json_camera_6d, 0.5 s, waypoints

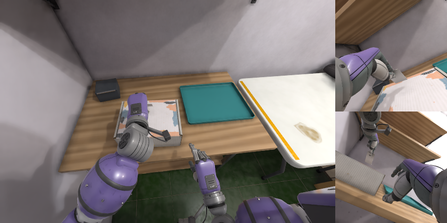R 91 169 501, -24 -30 92, -4 -95 -32, 44, tips 15 6 124, 15 87 125, 6 43 75, -10 40 66. L -90 -30 517, -3 -6 100, 18 98 7, 0, tips 15 -40 124, 17 -50 125, 6 -45 63, -10 -42 56. Base. Head -9 52. Camera 1333, 0 -62 -78
{"right": {"position": [0.091, 0.169, 0.501], "rotation": [-0.971, 0.115, -0.210, -0.043, -0.947, -0.319], "gripper": 0.044, "thumb": [0.015, 0.006, 0.124], "index": [0.015, 0.087, 0.125], "middle": [0.006, 0.043, 0.075], "ring": [-0.010, 0.040, 0.066]}, "left": {"position": [-0.090, -0.030, 0.517], "rotation": [0.984, -0.179, 0.016, 0.178, 0.982, 0.067], "gripper": 0.000, "thumb": [0.015, -0.040, 0.124], "index": [0.017, -0.050, 0.125], "middle": [0.006, -0.045, 0.063], "ring": [-0.010, -0.042, 0.056]}, "base": [0.000, 0.000, 0.000], "head": [-0.151, 0.901]}

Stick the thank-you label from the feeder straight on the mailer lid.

{"right": {"position": [0.091, 0.169, 0.501], "rotation": [-0.971, 0.115, -0.210, -0.043, -0.947, -0.319], "gripper": 0.044, "thumb": [0.015, 0.007, 0.124], "index": [0.015, 0.088, 0.125], "middle": [0.006, 0.043, 0.075], "ring": [-0.010, 0.040, 0.066]}, "left": {"position": [-0.081, -0.017, 0.526], "rotation": [0.985, -0.175, 0.011, 0.173, 0.983, 0.066], "gripper": 0.000, "thumb": [0.016, -0.050, 0.121], "index": [0.018, -0.039, 0.121], "middle": [0.006, -0.045, 0.063], "ring": [-0.010, -0.043, 0.056]}, "base": [0.000, 0.000, 0.000], "head": [-0.149, 0.901]}
